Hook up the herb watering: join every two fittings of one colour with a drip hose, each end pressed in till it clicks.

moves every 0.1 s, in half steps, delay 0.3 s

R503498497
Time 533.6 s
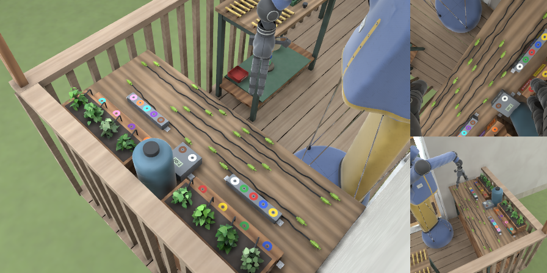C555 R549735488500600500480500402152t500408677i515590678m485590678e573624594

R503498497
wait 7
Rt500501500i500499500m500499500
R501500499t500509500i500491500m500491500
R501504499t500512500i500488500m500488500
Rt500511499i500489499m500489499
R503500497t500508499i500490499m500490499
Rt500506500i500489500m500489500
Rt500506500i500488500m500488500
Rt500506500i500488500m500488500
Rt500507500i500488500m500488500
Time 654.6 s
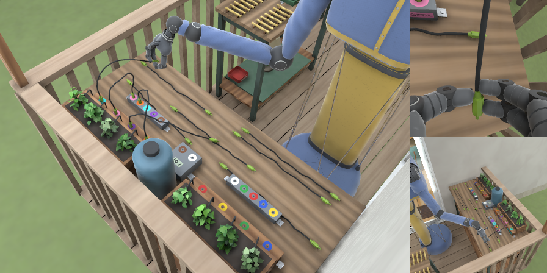C555 R435824592450586500451472583006t500483658i515507659m485515659e593799578

R552496390487528549500e594510439
R550492396481520549500e597504434
R547496402475512549500e591502462
R542496409468504548500e579500498
R532498416467496546500e562498515
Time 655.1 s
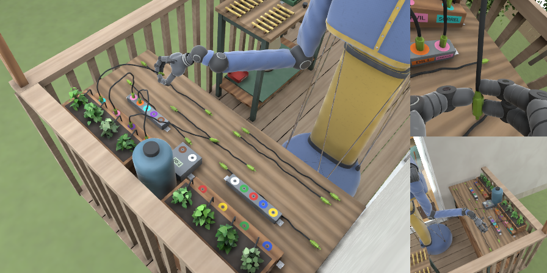C555 R445820563419556516493464593006t500483658i515507659m485515659e624803578

R515502421467486543500e539498526
R491508428468478539500e504500541
R450512437476468529500
R419516451486462517500
R406516466493466507500
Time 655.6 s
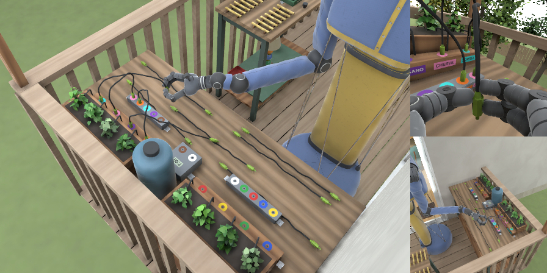C555 R452819542404526506503488599006t500483658i515507659m485515659e638803578

R418512479496472501500
R445504486497480500500
R470500493499488499500
R487496498
R497496500
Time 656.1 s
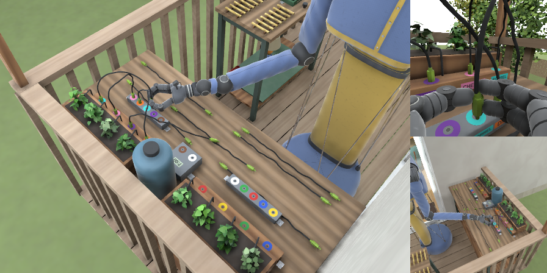C555 R432823528403511476476501597006t500483658i515507659m485515659e615802592

hold
hold
hold
R504502501500498497500
R507506502500498494500
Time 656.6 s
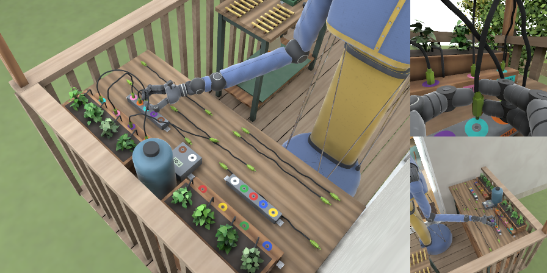C555 R429823528404511473473502596006t500483658i515507659m485515659e613802593

R507508502500500492500
R506508500500500492500
R500506500500500494500
R496504499
R494502497
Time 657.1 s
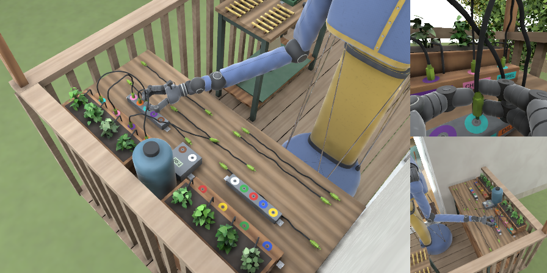C555 R430826528405516472472503596006t500483658i515507659m485515659e613802594

R497504497
R501504501
R504504501
hold
hold
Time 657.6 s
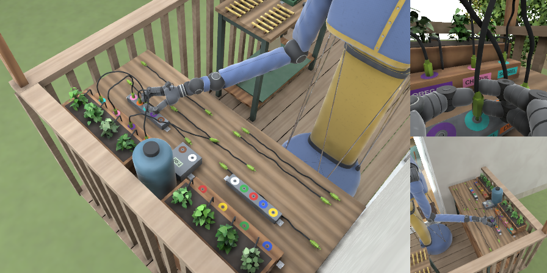C555 R428828527406517472472504596006t500483658i515507659m485515659e612802593

hold
R501508501e491500506
R504516501
R504520501
R504520501
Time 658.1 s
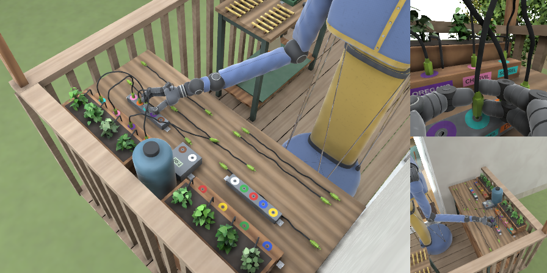C555 R428829527406517472472504596006t500483658i515507659m485515659e611802593

R504526501
R503532503
hold
R504522501
R504512501
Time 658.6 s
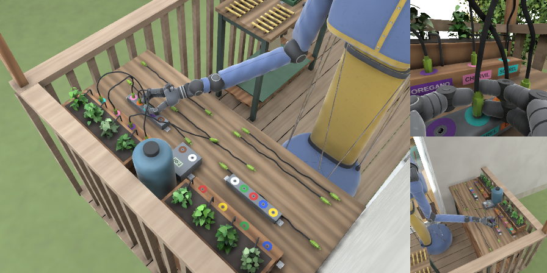C555 R428831527406517472472504596006t500483658i515507659m485515658e610802593

R504502501
R504496501
R504494501
R504492501
hold
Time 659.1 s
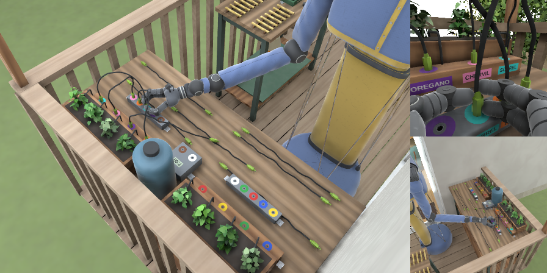C555 R428831527406518472472503596005t500483658i515507659m485515658e611802593

hold
Rt500521487i500484491m500484492
Rt500510494i500496496m500493497
Rt500498499i500510500m500504500
Rt500493501i500515501m500508501
Rt500493501i500515501m500508501
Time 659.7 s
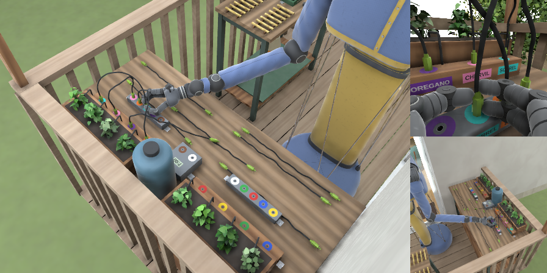C555 R428831527406518472472504596006t500483658i515507659m485515659e612802593

Rt500494501i500509501
Rt500498500i500503501m500502501
hold
R507494502t500501500i500499500m500499500
R515490504t500501500
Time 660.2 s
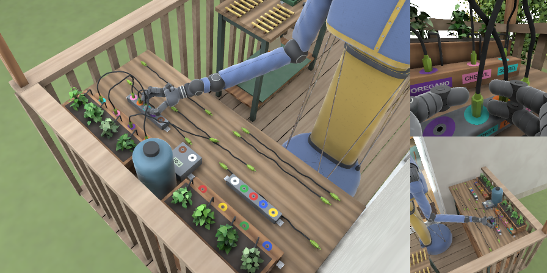C555 R428831528406517472472504596026t500475659i515524660m485523660e612802593

R534478509500498500500
R556462515500492500500
R576446521497486494500e548494576
R589438525496480487500
R594434523493478476500
R597436514491478465500
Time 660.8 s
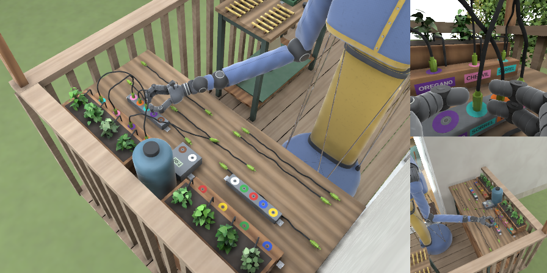C555 R435827530406518470470504595024t500476659i515523660m485523660e618802598

R598448494489482457500
R597466467489486452500
R594484445494494450500e481494518
R592496431498500452500
R589504422502506456500
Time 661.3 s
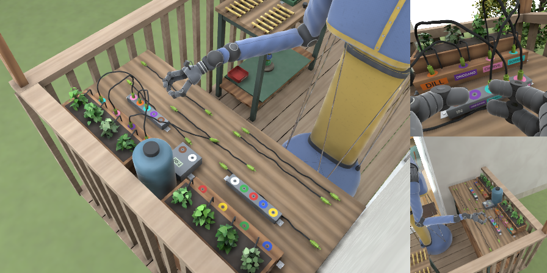C555 R463812533422540452458522588024t500476659i515523660m485522660e629798622

R586506419505512462500
R586506416509516463500e498518424
R585506415512518466500e487512440
R580506419516516471500e454502484
R572506427516516476500e415492524
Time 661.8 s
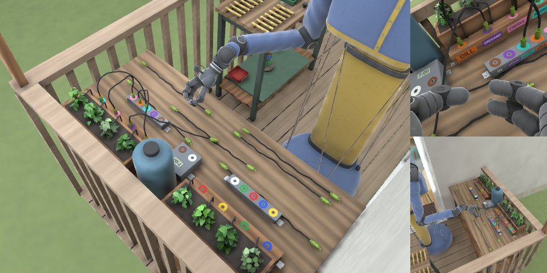C555 R484812516439565455473536589024t500476659i515523660m485522660e629800613

R566508436517516478500e384484529
R563520433524516473500e363482491
R555530436533514471500e379490436
R539548445536512471500e428502403
R513556465531508475500e469508405
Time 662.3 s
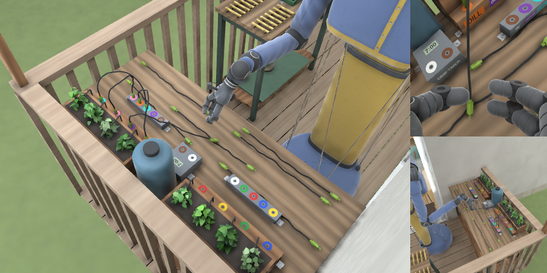C555 R506816496452585477498525597024t500476659i515523660m485522660e601797615

R500550483519504482500e502510434
R497532494509502492500e509506466
R497512500e507502487
R499502501e506502494
Re504502499
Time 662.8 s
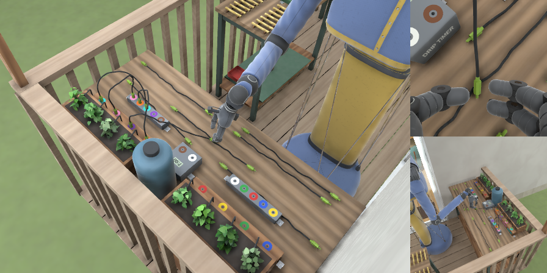C555 R512830487470595503509500600024t500476659i515523660m485522660e589797598

hold
hold
R499506499500498500500
R496518499499496499500
R492528500499496499500
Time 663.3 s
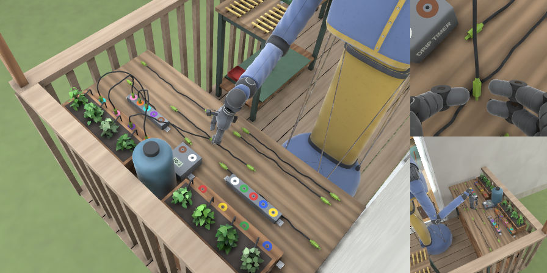C555 R511831487470595503509500600024t500476659i515523660m485522660e589797598

R490530498499496499500
R490526498
R494520500500498500500
R497514500
R497512500
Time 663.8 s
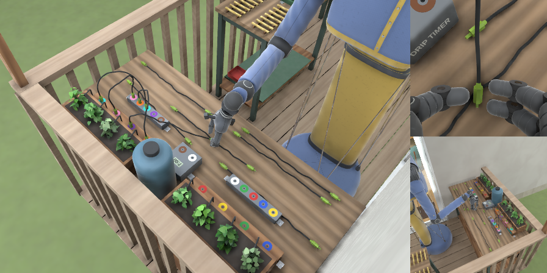C555 R509838486472596501506500600024t500476659i515523660m485522660e593798596

R497508500
R500506500
hold
R503498500
hold
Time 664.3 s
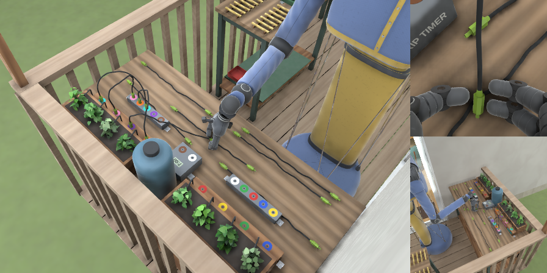C555 R507842486472596501505500600024t500476659i515523660m485522660e593798596

hold
Rt500505500i500495500m500496501
hold
Ri500495500m500495501
Rt500503500i500495500m500495500
Rt500503500i500495500m500495500
Rt500499500i500495500m500499500
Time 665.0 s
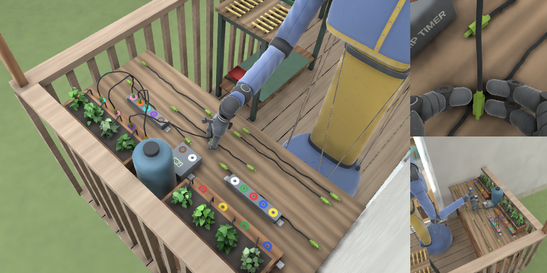C555 R507843486472596501505500600016t500480659i515519660m485519660e593798596

Ri500495500m500501500
Ri500495500
Ri500494499
Ri500494499
Ri500494499
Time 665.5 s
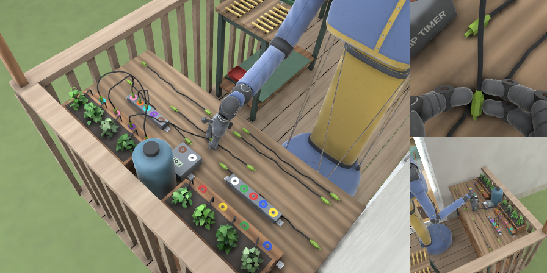C555 R507843486472596501505500600012t500480659i515511661m485516660e593798596

Rt500502499i500500499
Rt500511495i500494496m500494497
Rt500519489i500487491m500487493
Rt500524484i500481488m500481490
Rt500523485
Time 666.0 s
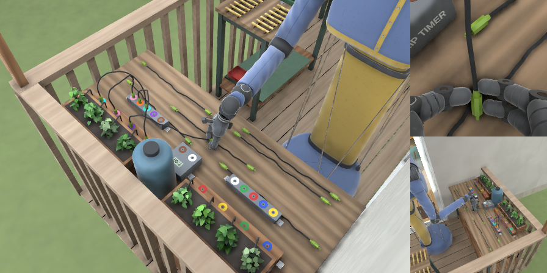C555 R507843486472596501505500600009t500480659i515508660m485516659e593798596

R503492500
R501484499
R499470499497500503500
R492448500491498508500
R484434507480494517500
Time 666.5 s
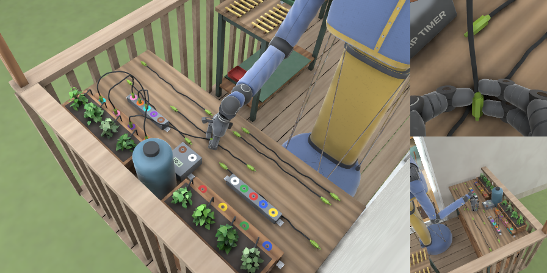C555 R507842486472596501505500600006t500483658i515507659m485515659e593798596

R479428515468490528500
R473432526464484535500
R457438542465476539500e592504575
R445456559471474542500e599500574
R437476575474472545500e569484600
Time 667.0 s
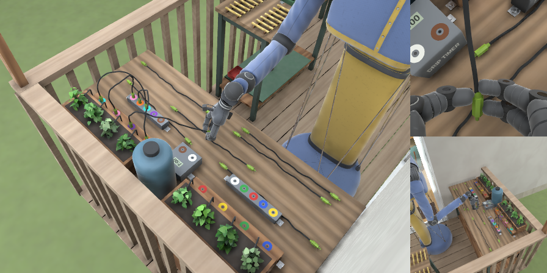C555 R501826489456587480496521598006t500483658i515507659m485515659e601798608

R431488587480474548500e536468626
R428492589485476551500
R429494585491482556500
R432494580495490558500
R433496571501500558500e522490529
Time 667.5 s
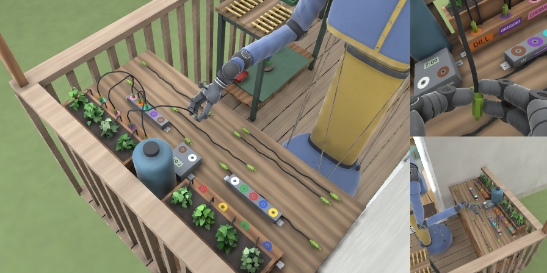C555 R483820507435558451462531587006t500483658i515507659m485515659e615793633

R430500557503508558500e516506490
R419508534503516552500e499522448
R404514507502522540500e476536406
R396516484502526525500e455538385
R404516473503524511500
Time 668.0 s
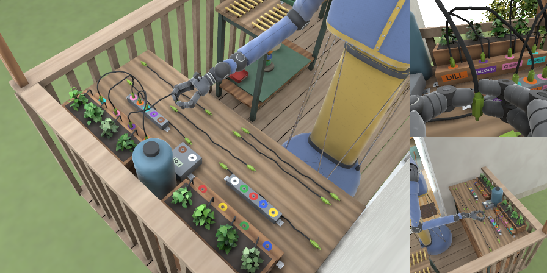C555 R462819524415520451452509587006t500483658i515507659m485515659e618792638

R425512475501518504500
R452506482501512501500
R475502491
hold
hold
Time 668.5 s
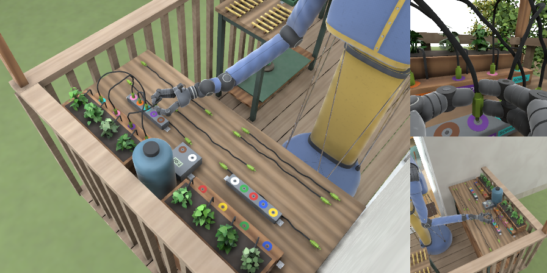C555 R439823519406510467467502594006t500483658i515507659m485515659e607798615

hold
hold
hold
R503500500500500497500
R504506501
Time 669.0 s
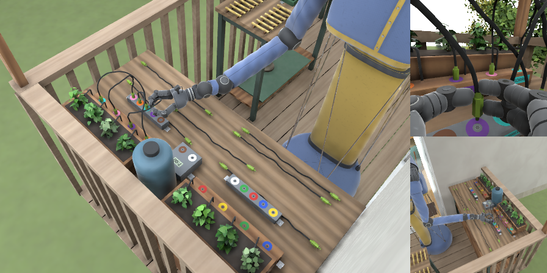C555 R438823519406511467467502594006t500483658i515507659m485515659e606799613

R504510501500502497500
R504510501
R501506501
R497504500
R496502499
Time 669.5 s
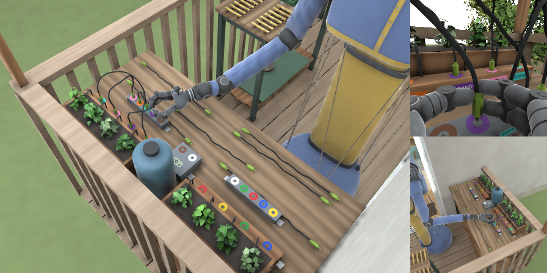C555 R438826519406513468468503595006t500483658i515507659m485515659e607799612

R497502497
R501504499
R503506500
hold
R503504500
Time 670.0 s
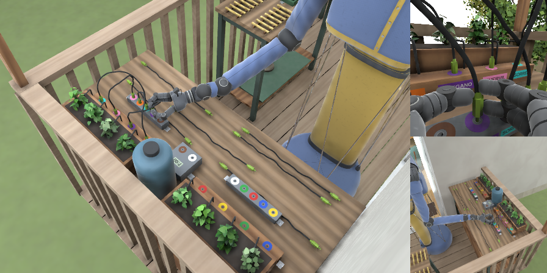C555 R437828519406513468468503595006t500483658i515507659m485515659e606799611

hold
hold
R503512500
R503518500
R503520500
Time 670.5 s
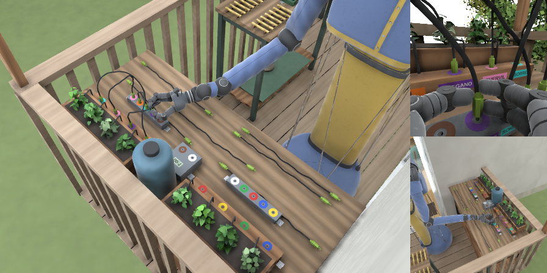C555 R437828519406513468468503595006t500483658i515507659m485515659e606799611

R503522500
R504528501
R504532501e496500499
hold
hold
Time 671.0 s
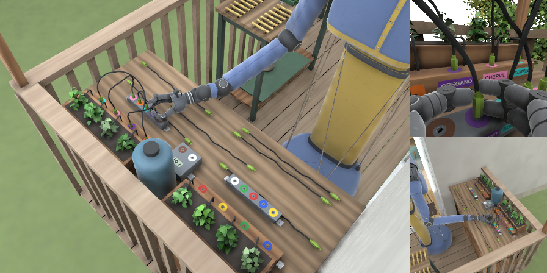C555 R437830519406513468468503595006t500483657i515507659m485515658e605799610

R503514500
R504504499
R504498499
R503494500
hold
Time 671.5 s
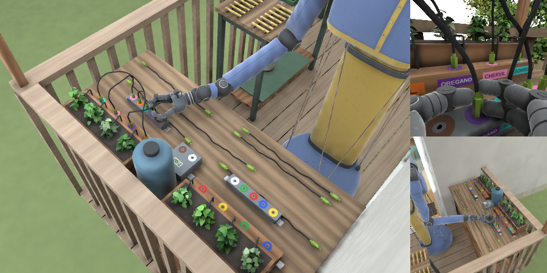C555 R437831519406513468468502595006t500483657i515507659m485515658e605799611

hold
Rt500520488i500484491m500484492
Rt500510494i500496496m500493497
Rt500498500i500510500m500504501
Rt500493502i500515501m500507502
Rt500492502i500514501m500508501
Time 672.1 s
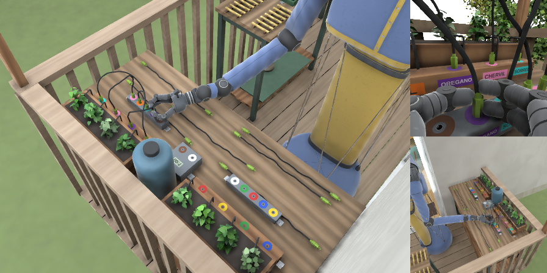C555 R437831519406513468468502595006t500483658i515507659m485515659e606799611

Rt500493501
Rt500498500i500503500m500502500
Ri500499500
R508494500t500501500i500499500
R517490503
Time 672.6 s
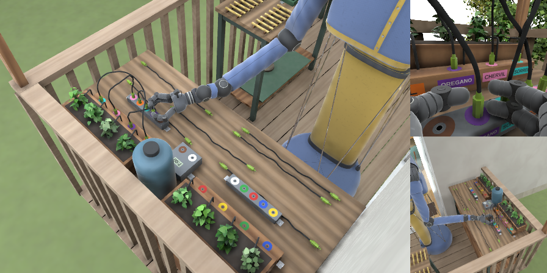C555 R437831519406513468468503595026t500475659i515524660m485523660e606799611

R535484510500502500500
R562478518500506500500
R586474525506508497500e570500526
R603468531514506495500e576496541
R607468527526502489500e570490552
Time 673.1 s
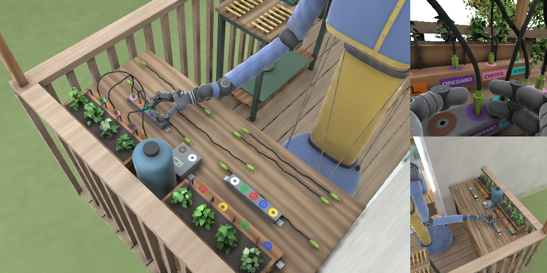C555 R441829520406513469469503595025t500475659i515523660m485523660e609799612

R606472517538496482500
R596474504546488481500
R589480491548482484500
R581486483548478487500
R578490474548476487500e491488534
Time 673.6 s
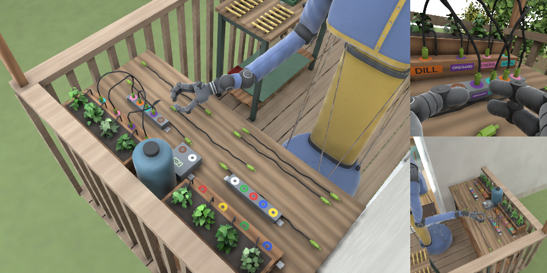C555 R469822527408530475469484594025t500476659i515523660m485523660e630797627

R578488471545472487500
R577490473545470487500
R577490473544468488500
R575490471541466488500e464490526
R574492470540464486500
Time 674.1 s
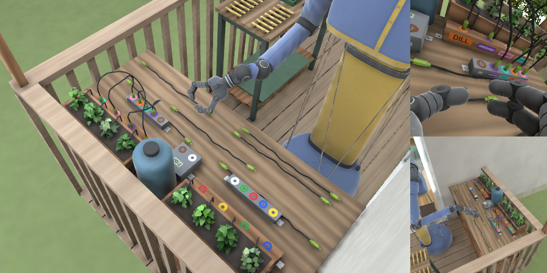C555 R489820522417550473449455574025t500476659i515523660m485523660e630794634

R573492471540462486500
R573490471538460488500
R573490471536458488500e442484523
R574490470534456486500e455488513
R573490469533456488500e493502490
